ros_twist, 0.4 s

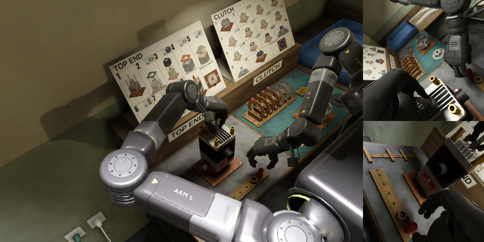R 281 -80 933, 0 0 -100, 86 50 0, 35, tips 15 22 124, 23 71 125, 6 71 125, -10 40 66, -22 39 60. L 426 2 1085, 0 0 -100, 11 99 0, 7, tips 18 -31 124, 17 -61 125, 7 -45 63, -10 -42 56, -22 -42 51. Base. Camera -42 435 1787, 58 -37 -72, -62 -78 -10

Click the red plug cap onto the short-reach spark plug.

right_twist: {linear: {x: 0.000, y: -0.001, z: 0.000}, angular: {x: 0.00, y: 0.00, z: 0.00}}
right_gripper: {position: 0.035}
right_thumb: {thumb_x: 0.000, thumb_y: 0.000, thumb_z: 0.000}
right_index: {index_x: 0.000, index_y: 0.000, index_z: 0.000}
right_middle: {middle_x: 0.000, middle_y: 0.000, middle_z: 0.000}
right_ring: {ring_x: 0.000, ring_y: 0.000, ring_z: 0.000}
right_little: {little_x: 0.000, little_y: 0.000, little_z: 0.000}
left_twist: {linear: {x: -0.004, y: 0.003, z: 0.000}, angular: {x: 0.00, y: 0.00, z: -0.98}}
left_gripper: {position: 0.000}
left_thumb: {thumb_x: -0.004, thumb_y: -0.009, thumb_z: -0.005}
left_index: {index_x: 0.001, index_y: 0.008, index_z: -0.005}
left_middle: {middle_x: 0.000, middle_y: 0.000, middle_z: 0.000}
left_ring: {ring_x: 0.000, ring_y: -0.005, ring_z: -0.002}
left_little: {little_x: 0.000, little_y: 0.000, little_z: 0.000}
cmd_vel: {linear: {x: 0.000, y: 0.000}, angular: {z: 0.000}}
